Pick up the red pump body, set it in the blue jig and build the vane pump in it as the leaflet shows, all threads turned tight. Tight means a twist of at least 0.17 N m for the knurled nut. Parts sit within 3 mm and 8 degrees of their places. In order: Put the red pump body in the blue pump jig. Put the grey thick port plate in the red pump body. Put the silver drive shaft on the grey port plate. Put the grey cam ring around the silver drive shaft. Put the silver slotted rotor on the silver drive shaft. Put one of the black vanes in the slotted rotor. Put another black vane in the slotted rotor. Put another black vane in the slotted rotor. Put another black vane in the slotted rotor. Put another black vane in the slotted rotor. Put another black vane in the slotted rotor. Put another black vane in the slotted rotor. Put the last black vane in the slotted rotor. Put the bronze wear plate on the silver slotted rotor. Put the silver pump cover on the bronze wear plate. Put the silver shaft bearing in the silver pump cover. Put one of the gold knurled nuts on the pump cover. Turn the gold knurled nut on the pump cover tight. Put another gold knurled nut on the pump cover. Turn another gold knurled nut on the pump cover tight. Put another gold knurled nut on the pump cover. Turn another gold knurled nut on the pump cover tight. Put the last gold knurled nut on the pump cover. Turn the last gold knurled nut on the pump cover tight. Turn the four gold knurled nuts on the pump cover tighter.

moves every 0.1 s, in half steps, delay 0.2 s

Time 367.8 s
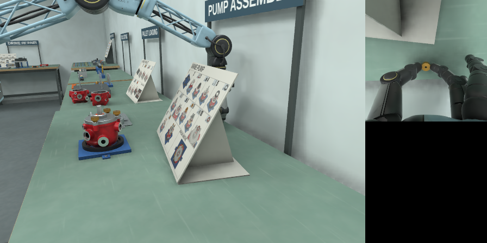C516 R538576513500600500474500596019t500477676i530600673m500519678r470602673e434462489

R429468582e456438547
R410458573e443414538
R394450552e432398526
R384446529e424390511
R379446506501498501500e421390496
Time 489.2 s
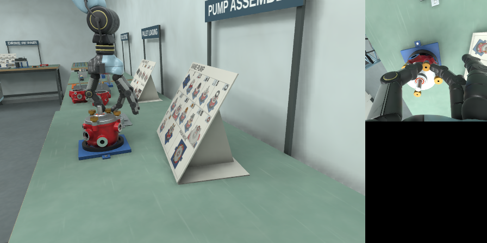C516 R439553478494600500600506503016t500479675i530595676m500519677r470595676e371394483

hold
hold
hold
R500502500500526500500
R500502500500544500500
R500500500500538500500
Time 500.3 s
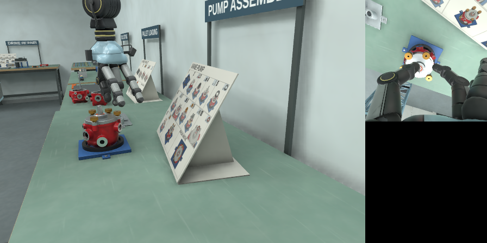C516 R446543465498600504571504430031t500472676i530625657m500526678r470624657e368392482

R476500470497406503500
R476504470497406503500
R476512470497406503500
R479518473497406503500
R480524478498406504500
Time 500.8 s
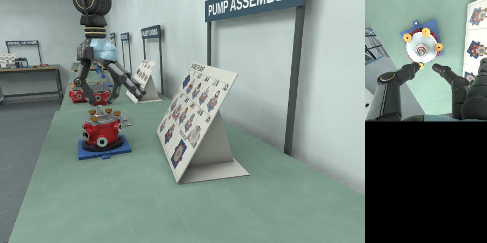C516 R440541457496600499600504506031t500472676i530625657m500526678r470624657e363389473

R485534484498422504500
R492548488499452501500
R496548496499480501500e536516511
R499534499500494500500e526514511
R500514500
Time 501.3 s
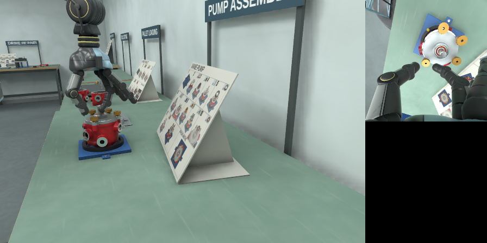C516 R436549452496600496572506569031t500472676i530625657m500526678r470624657e367390468

hold
hold
Rm500500501
R500502500
Rm500501501
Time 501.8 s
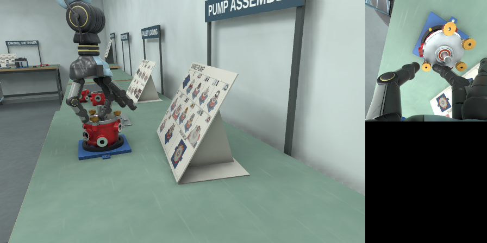C516 R435553452496600496570506571030t500472676i530625657m500526677r470624657e370391470

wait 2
R500502500499500501500t500503500m500498501
R501502501499498501500t500505500m500496500
hold
R500504500500502500500t500505500m500495500
Rt500499500
Rt500499500m500496501
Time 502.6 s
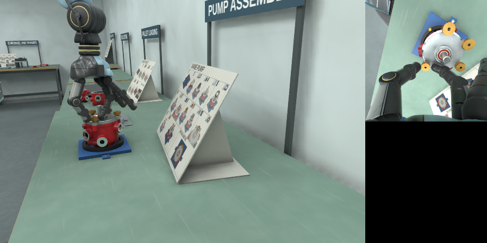C516 R436553452496600496569506572024t500475676i530625657m500522678r470624657e370392470

R500502500t500501499m500500501
Rt500512496i500496503m500487495r500497503
Rt500522491i500493506m500473487r500493506
Rt500527488i500493506m500463480
Ri500492506r500492506
Rt500525489i500492506r500492506
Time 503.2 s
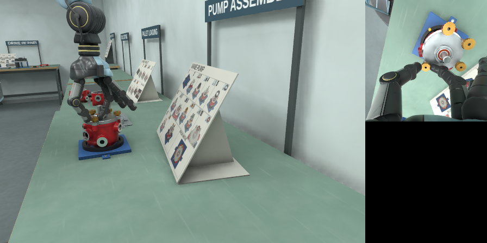C516 R436553452496600496570506571018t500478675i530622659m500519677r470622659e370392470

Ri500492506r500492506
Ri500492505r500492505
Ri500492505r500492505
R500500500500518500500i500492505r500492505
R501500499500546500500i500492505r500492505
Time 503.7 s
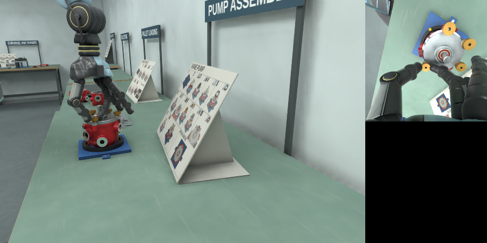C516 R436554452496600496570506571017t500478675i530610668m500518677r470610668e371392470

R501500499500554500500i500492504r500492504
R500500500500534500500
hold
Ri500494503r500496501
hold
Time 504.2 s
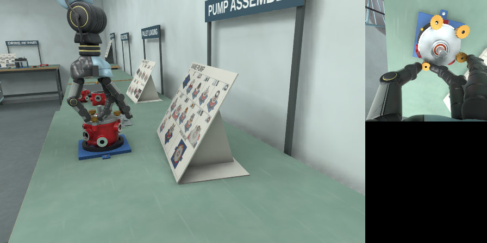C516 R436553452495600497587506549016t500478675i530602673m500518677r470598675e371392472

hold
R499502501501530501500
R499502501501556501500
R500502500500548500500
hold
hold
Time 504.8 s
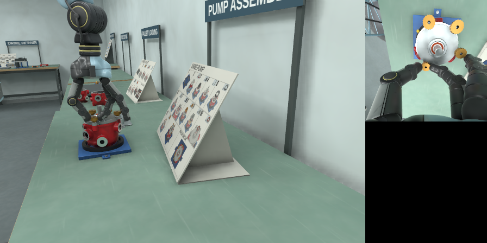C516 R436553452494600498595506532016t500479675i530597675m500518677r470594676e372392473

hold
hold
R500502500500532500500
R500504500501558501500
R500504500500550500500
hold
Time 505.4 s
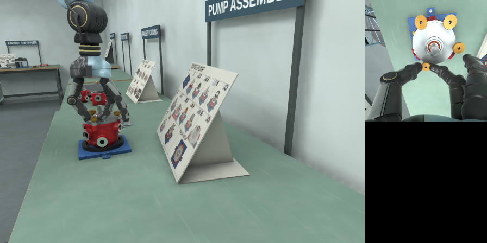C516 R436553452494600499598506517016t500479675i530596676m500518677r470594676e372393474

R498504504
hold
R500504506
hold
hold
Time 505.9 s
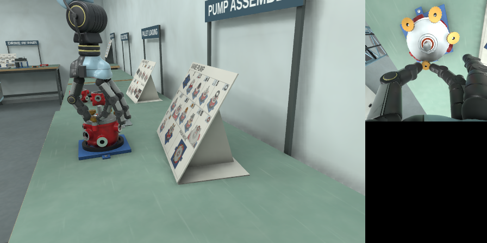C516 R436553451494600500600506495015t500479675i530596676m500518677r470594676e372393475

R500504506501498499500t500512495i500499500m500481492
R500504506501496499500t500501500i500501500m500499500
R500504506500494500500t500499500i500501500m500501500
R500504506500484500500
R500504506500450500500t500500499i500499500
R500502503500412500500t500500499i500501499m500500499r500502499
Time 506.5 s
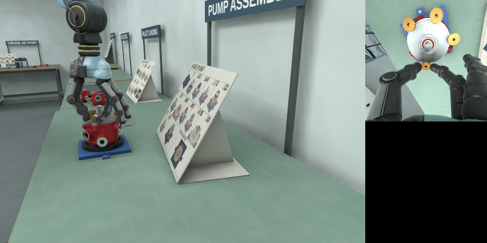C516 R436553452494600500600506499020t500477675i530597676m500520677r470594676e372393475

R499500501500392500500t500499500m500502500
R499500501499396501500m500502500
R499500501499432501500t500499500
R499500501500472500500i500495503
Ri500498501
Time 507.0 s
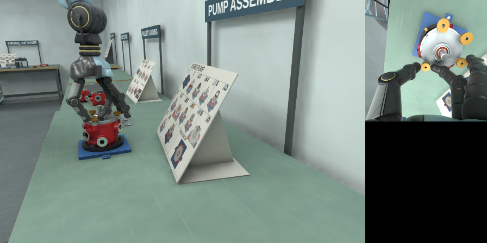C516 R436553452495600496573507568023t500475675i530600673m500522677r470596675e371392470

Rt500501500
Ri500505497r500506498
Rt500500501i500515491m500502501r500514493
Rt500499501i500516491r500515492
Ri500512493r500513492
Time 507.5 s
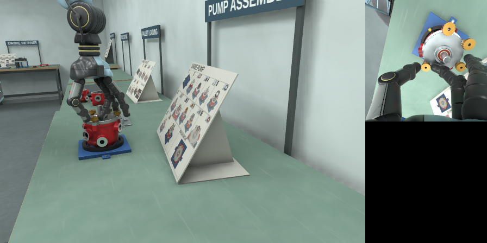C516 R436553452495600496570506571023t500475675i530600674m500522677r470599674e371392469

Rt500499500i500506496m500503501
Rt500503500i500512490m500499501r500514489
R501502499500498500500t500504500i500511491m500497501
hold
Rt500499500m500496500
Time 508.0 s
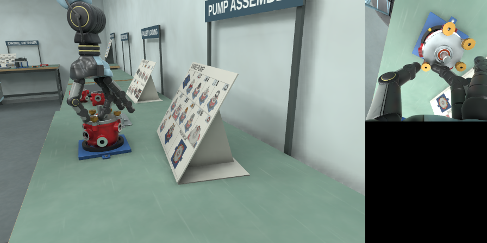C516 R436553452496600496570506571024t500475676i530619662m500522678r470618662e370392469

R499502499500502500500t500501500m500500501
Rt500510497i500497502m500486495r500497502
Rt500520492i500493506m500473487r500494505
Rt500526488i500493506m500462480r500492506
Ri500492506r500492506
